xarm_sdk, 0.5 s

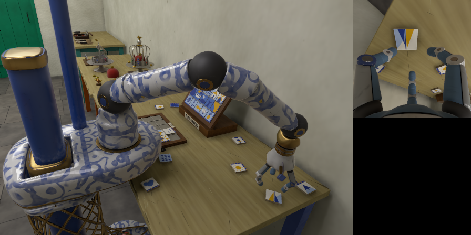R 536 -307 53, 9 10 -99, -25 96 8, 72, tips 0 -44 147, 38 22 147, -37 22 146. Base. Camera -67 -715 626, 39 79 -47, 90 -43 4
arm.set_servo_cartesian([536.3, -306.7, 53.0, 175.5, 6.5, -165.8])
arm.set_gripper_position(429)
arm.move_thumb(0.0, -44.5, 146.7)
arm.move_index(38.3, 22.0, 147.0)
arm.move_middle(-37.2, 21.6, 146.2)
base.move(0.0, 0.0, 0.0)

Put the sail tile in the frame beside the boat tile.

arm.set_servo_cartesian([539.4, -309.3, 49.3, 175.8, 6.6, -165.9])
arm.move_thumb(0.0, -44.8, 146.8)
arm.move_index(38.4, 22.2, 146.8)
arm.move_middle(-37.4, 21.8, 146.2)
